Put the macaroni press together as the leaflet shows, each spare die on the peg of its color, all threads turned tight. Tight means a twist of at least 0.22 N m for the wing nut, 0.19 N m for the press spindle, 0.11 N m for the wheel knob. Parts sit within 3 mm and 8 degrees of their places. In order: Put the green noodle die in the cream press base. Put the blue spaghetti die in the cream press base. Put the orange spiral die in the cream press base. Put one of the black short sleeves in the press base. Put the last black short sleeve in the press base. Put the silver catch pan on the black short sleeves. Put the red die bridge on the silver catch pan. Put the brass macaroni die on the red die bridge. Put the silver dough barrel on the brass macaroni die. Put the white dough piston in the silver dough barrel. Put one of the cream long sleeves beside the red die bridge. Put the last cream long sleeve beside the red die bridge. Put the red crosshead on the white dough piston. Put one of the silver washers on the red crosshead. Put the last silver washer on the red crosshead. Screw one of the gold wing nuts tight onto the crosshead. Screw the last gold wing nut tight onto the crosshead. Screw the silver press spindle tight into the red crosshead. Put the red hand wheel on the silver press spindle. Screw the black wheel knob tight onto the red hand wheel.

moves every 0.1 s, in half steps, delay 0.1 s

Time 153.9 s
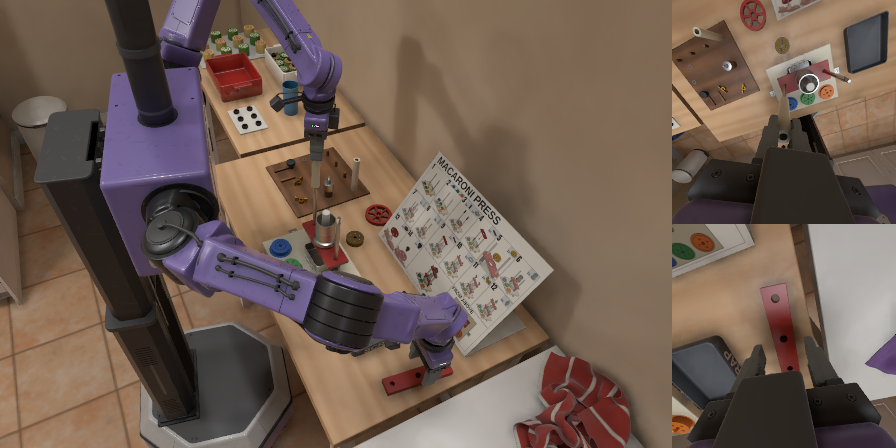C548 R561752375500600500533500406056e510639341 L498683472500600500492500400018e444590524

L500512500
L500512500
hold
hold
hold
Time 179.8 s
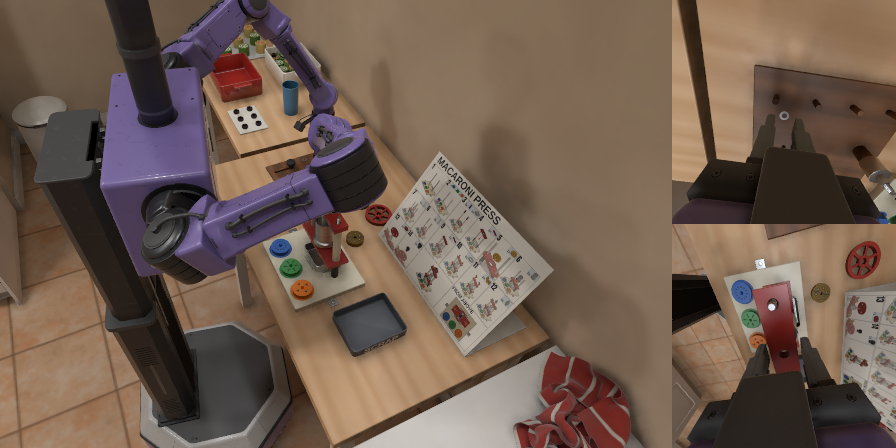C548 R505711457500600500590500544046e511617383 L501754561500600500543500410026e452632556

L502514499
L502514499
L500516500
L500514500
L500516500
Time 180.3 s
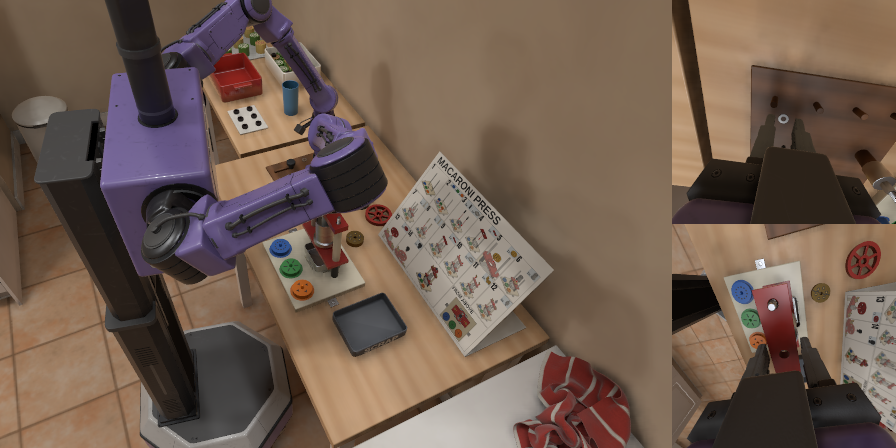C548 R505711457500600500590500544046e511617383 L502757561500600500543500410026e453634556

L500516500
L500516500
L500514500
L500514500
L500514500
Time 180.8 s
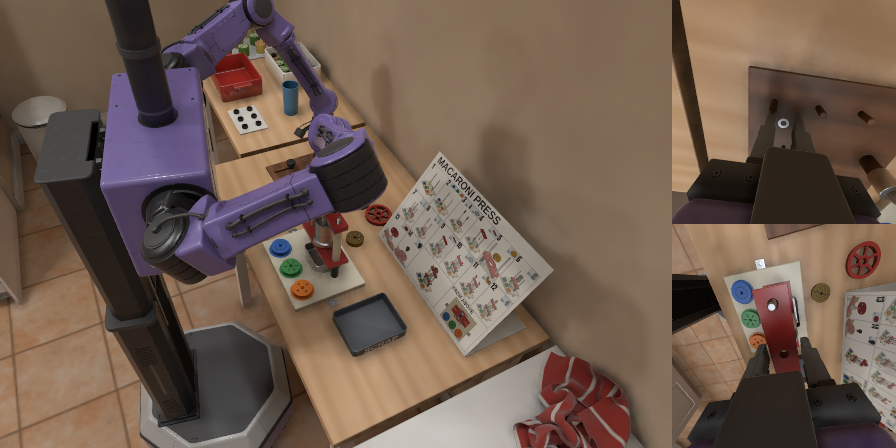C548 R505711457500600500590500544046e511617383 L502760561500600500543500410026e454636555

L500512500
hold
L500500500
hold
hold
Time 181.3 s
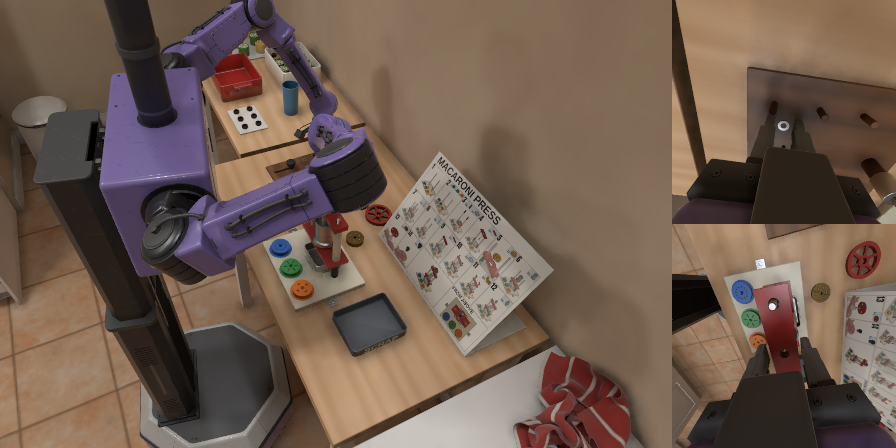C548 R505711457500600500590500544046e511617383 L502762561500600500543500410026e455637555

hold
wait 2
R504470494 L499500498500500500487
R509442482
R526430446
R543440408e487482392
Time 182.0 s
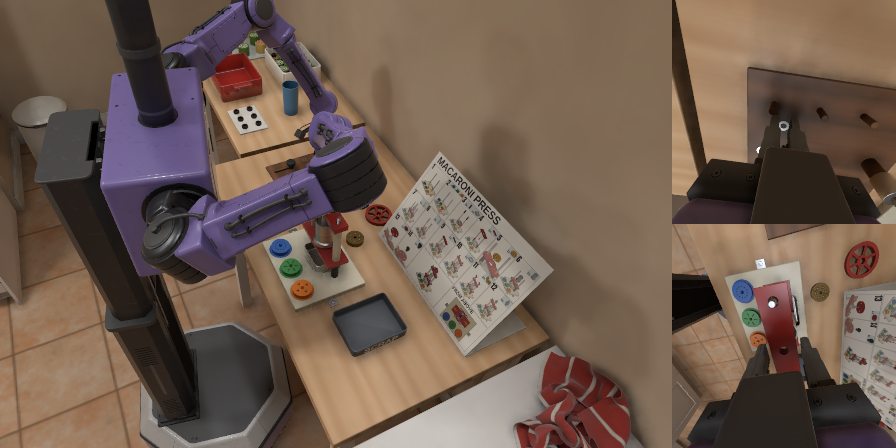C548 R506708457500600500590500544046e510615381 L502762561500600500543500410014e455637555

R558454380e487496365
R566462365e480508355
R568464361e471514355
R567464360e461520358
R567464360e454526366
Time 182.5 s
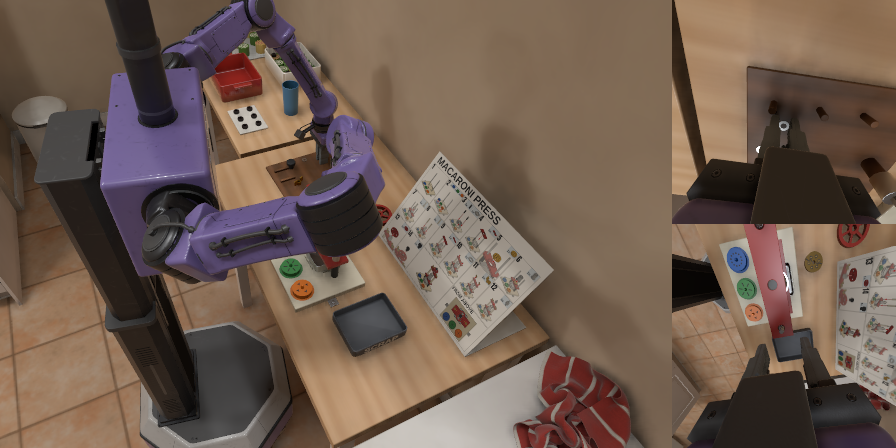C548 R516698436500600501590499544046e507613357 L502762561500600500543500410015e455637555

R566466358498500501524e448532376
R569464359e445540384
R569466359
R567466360
R566466362
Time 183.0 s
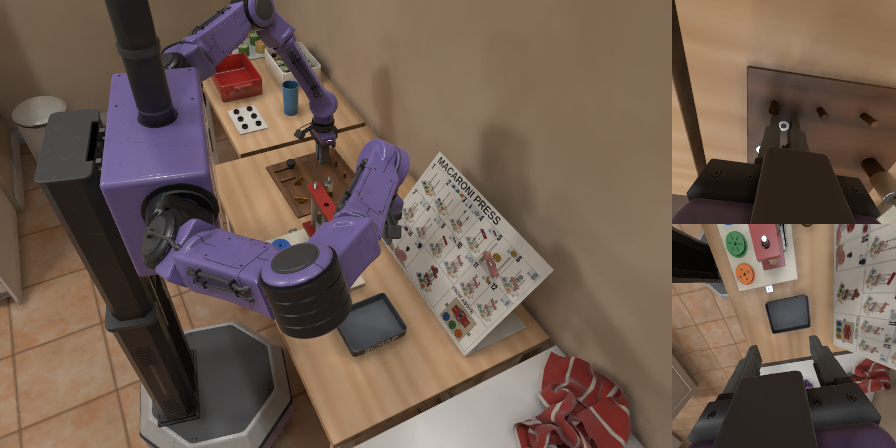C548 R529691410500600501590499544070e497620333 L502762561500600500543500410015e455637555

R558468376
R550474396
R533484429
hold
hold
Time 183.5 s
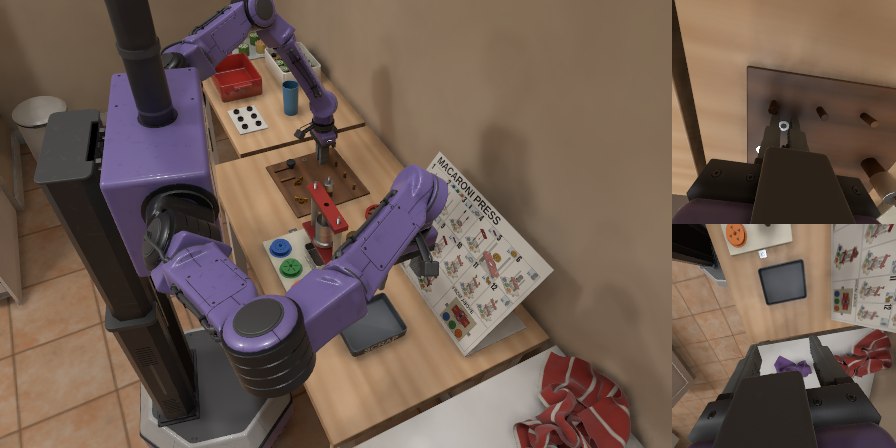C548 R539685388500600501590500544070e488627320 L502762561500600500543500410015e455637555

hold
hold
R500500500498500501500 L500472491
L502444477
L507416447
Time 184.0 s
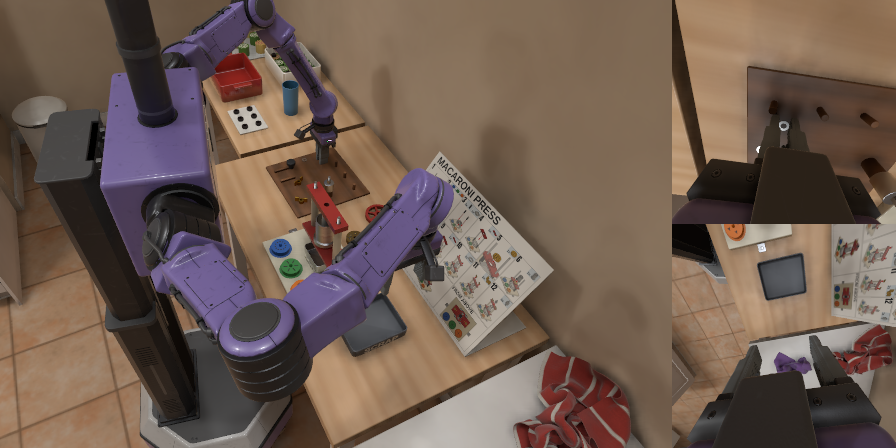C548 R540685385500600501590500544070e488627320 L502762561500600500543500410015e455636555

L508404419
L510400396e502408456
L509400387e501410450
L509400385e498414447
L509400385e496418444
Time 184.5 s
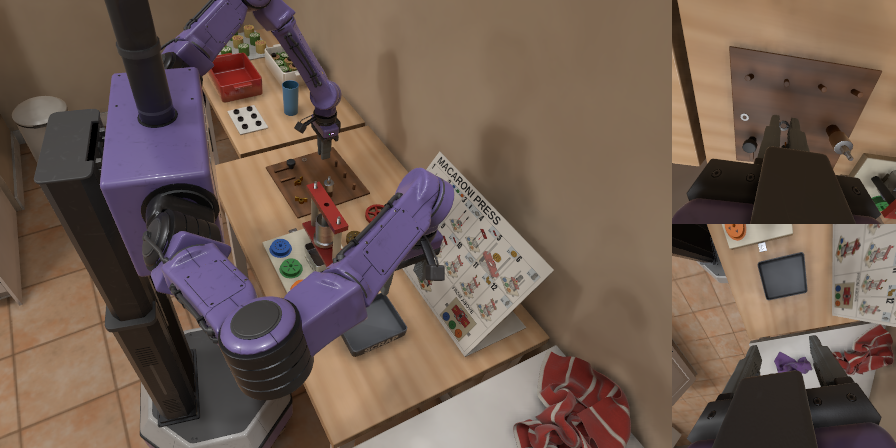C548 R540685385499600500590501544070e488627320 L503744547501600500543500410015e454620549

L508400384e493422443
L509400383
L510402380
L509406378
L511412373e493446438
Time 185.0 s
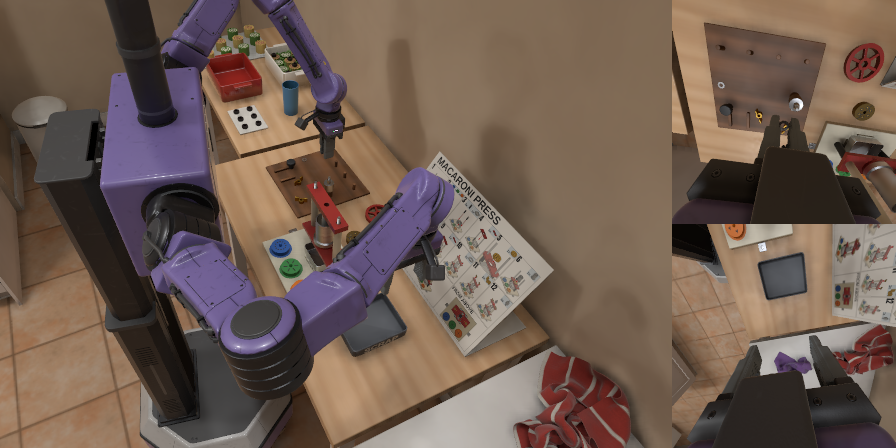C548 R540685385499600500590501544070e488627320 L505725525501600501543500410015e453605538

L511418368e495454437
L512426366e503462436
L512436361e509468430
L512446357e516474426
L512454352e521480422
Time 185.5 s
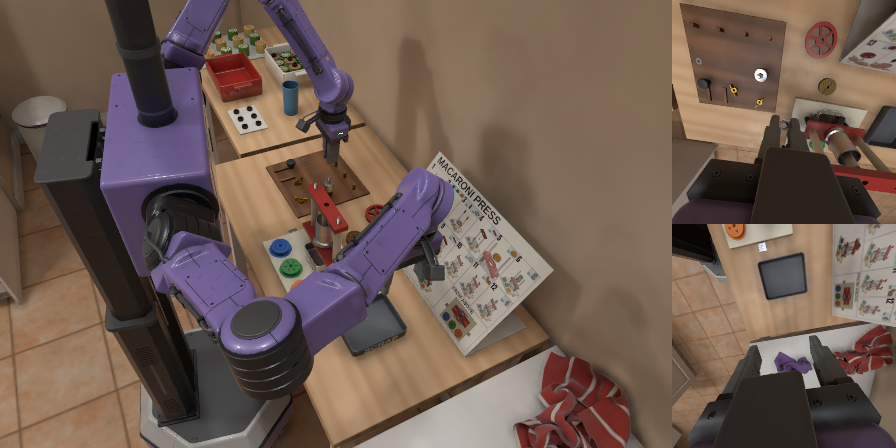C548 R540685385499600500590501544070e488627320 L507709500500600501543501410015e453595525

L513462350e528486418
L514470349e530494415
L513476347e533500411
R500500500 L513482347e534506408
L513482347e531510408
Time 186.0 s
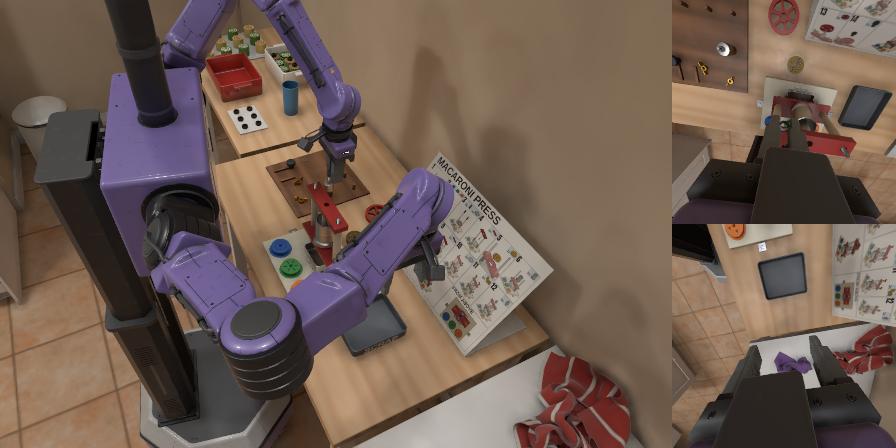C548 R540685385499600500590501544070e488627320 L510702472500600501543501410015e458592508

L514486353e530516410
L511498377e528520423
L508512410
L505516448
hold
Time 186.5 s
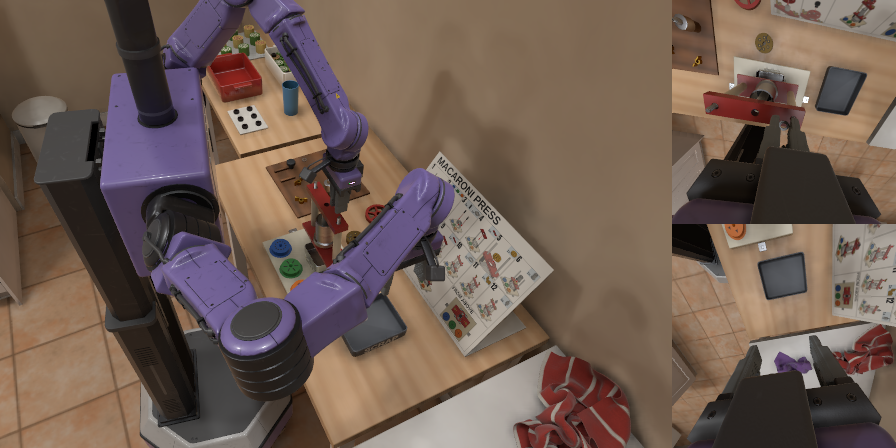C548 R540685385499600500590501544070e488627320 L512700446500600501543501410015e463595492

hold
hold
hold
hold
hold
hold
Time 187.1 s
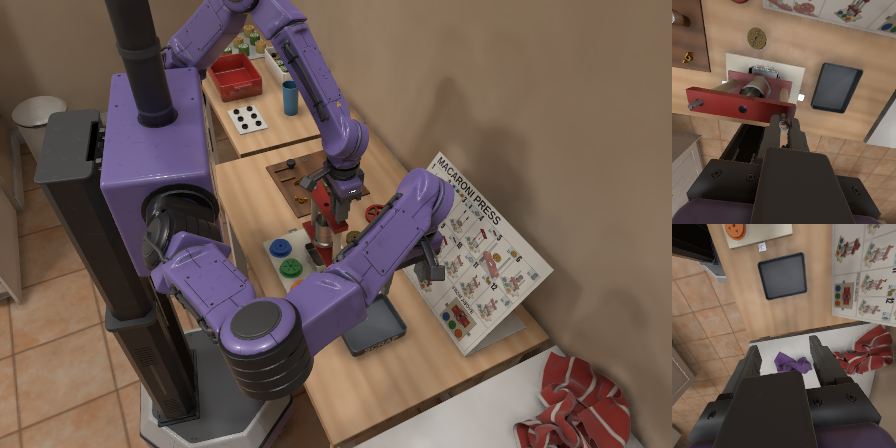C548 R540685385499600500590501544070e488627320 L512701442500600500543500410015e464596490

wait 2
L501502502
L504504503
L504508503
L503510501
L500512500
L500512500
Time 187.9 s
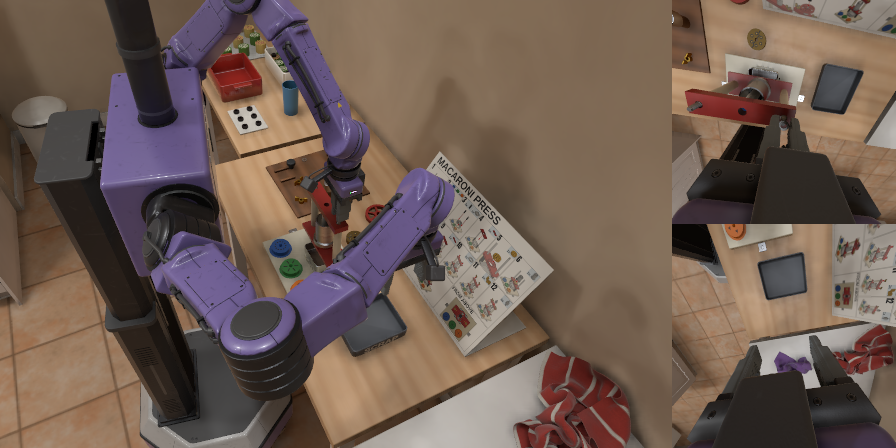C548 R540685385499600500590501544070e488627320 L513702443500600500543500410015e465597490

L498512501
L498512501
L500514500
L500514500
L500514500
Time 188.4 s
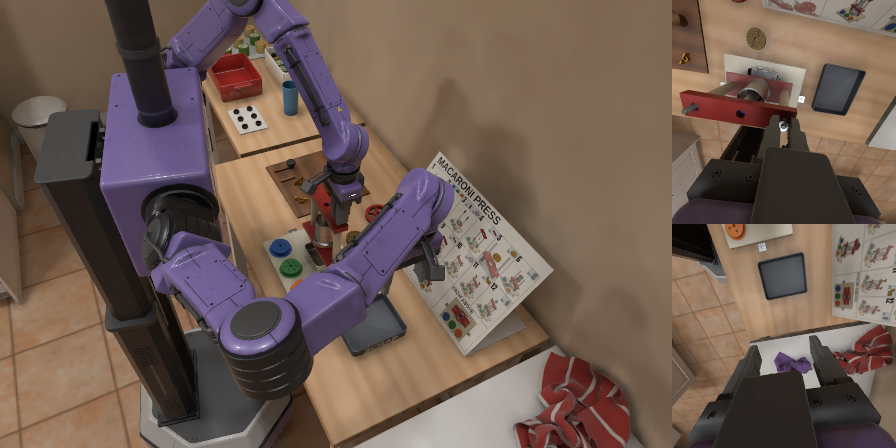C548 R540685385499600500590501544070e488627320 L513705443500600500543500410015e466597489

L500514500
L500514500
L500512500
hold
hold
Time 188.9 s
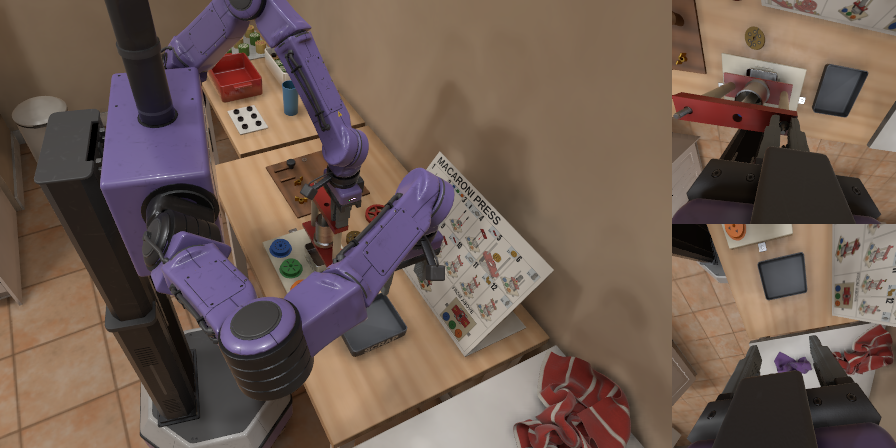C548 R540685385499600500590501544070e488627320 L513707443500600500543500410015e467599488

hold
hold
L500502500500500500509
hold
hold
hold
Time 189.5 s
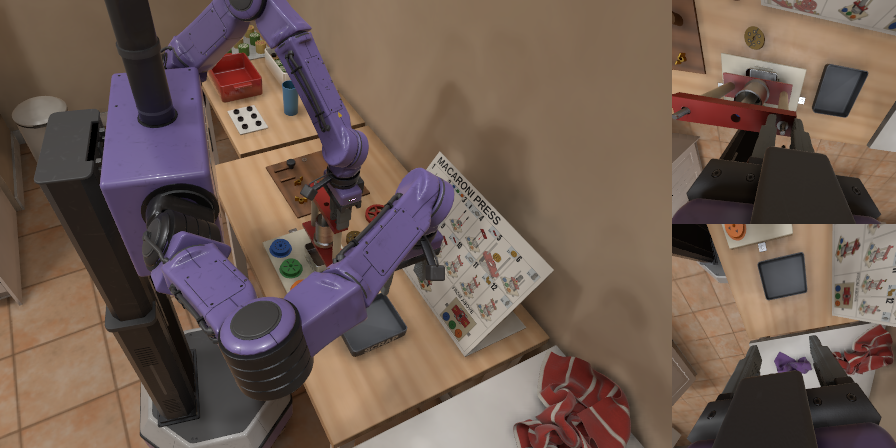C548 R540685385499600500590501544070e488627320 L513708443500600500543500410024e467599488

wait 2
L499470503
L497440513
L490426546e461462556
L481436586
L473464622
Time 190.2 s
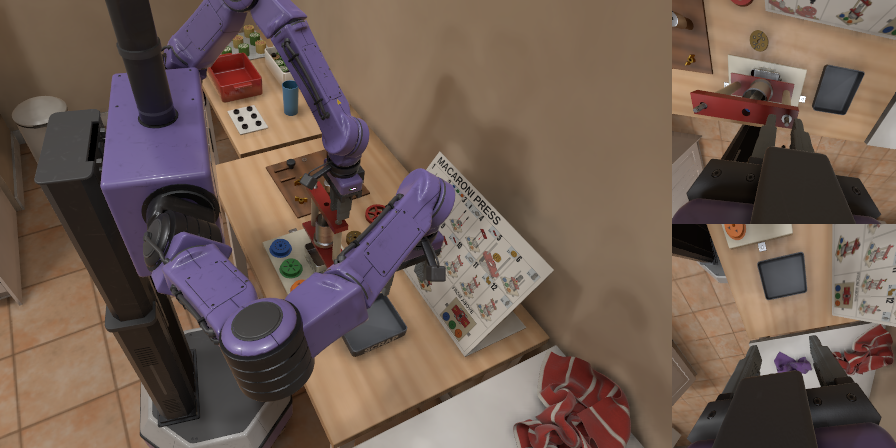C548 R541685385499600500590501544070e488627320 L512700446500600500543500410024e464596491

L469488644
L466506652
L465514655e450492600
L464522653e452500599
L464528653e453508596
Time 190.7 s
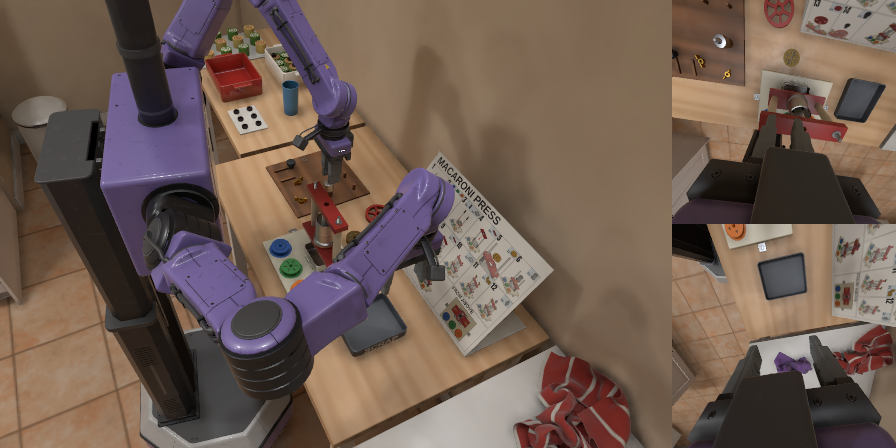C548 R540685385499600500590501544070e488627320 L507698473500600500543499410024e454590509

L466538652e455512588
L465546651501500502503e459518582
L468556647e468524577
L469564644e474528572
L468574640e483534567
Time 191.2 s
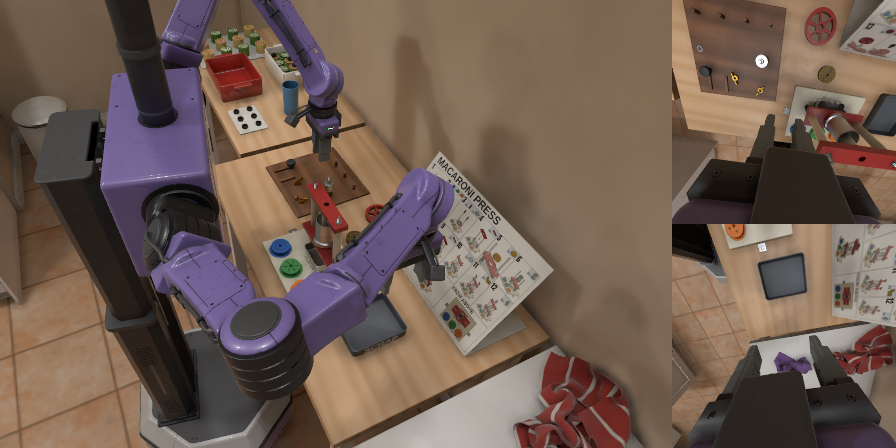C548 R540685385499600500590501544070e488627320 L500706501500600499543499410027e446593527

L468582635e490540564
L470590630e500546561
L471596627e505552558
L472600625e508558559
L472604625e508566559
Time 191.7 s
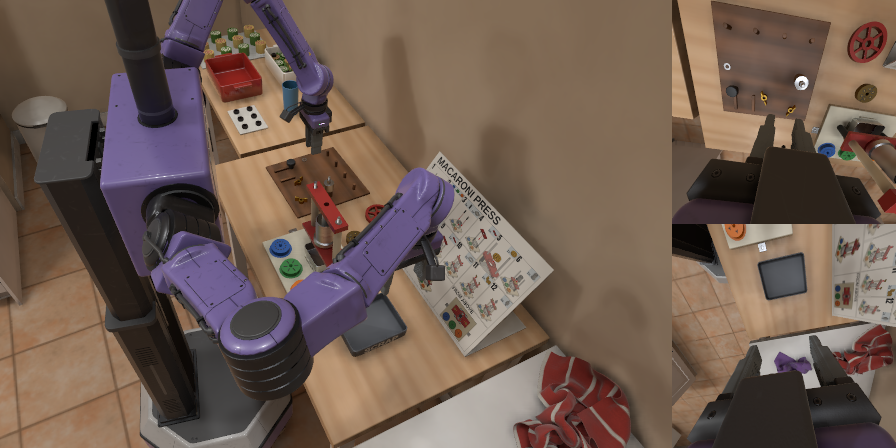C548 R540684385499600500590500544070e488627320 L495722526500600499543499410027e443601540

L474604624e502572562
L472604625
L471602623
L472600620
L476594602e494582546
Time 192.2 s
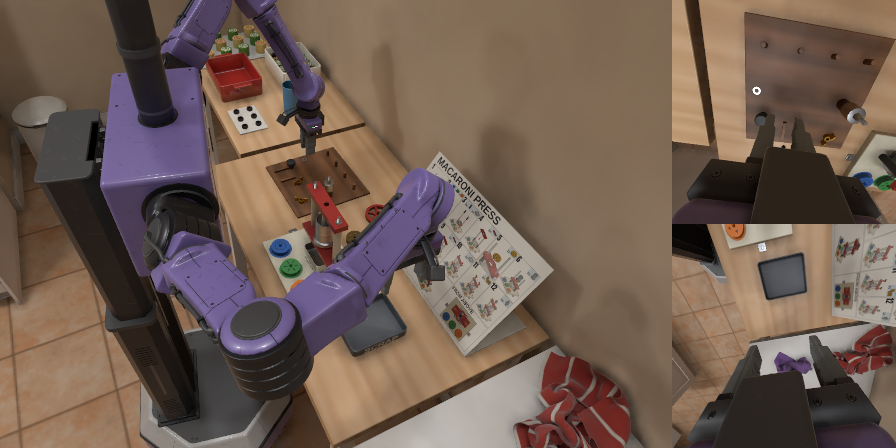C548 R540685385499600500590501544070e488627320 L490741549499600499543499410027e444615552

L483580576e498572535
L490556546
L494530523
hold
hold
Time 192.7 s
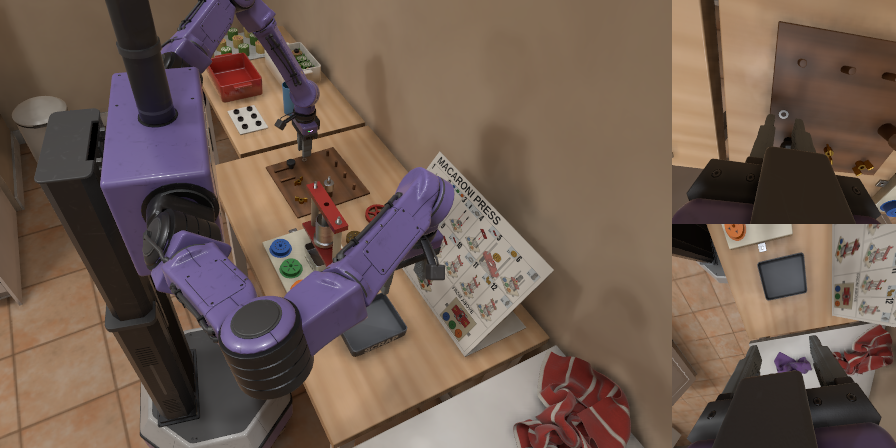C548 R540684385499600500590501544070e488627320 L487754561499600499543500410027e443627559

hold
hold
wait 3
L500502500
L500506500
L500512500
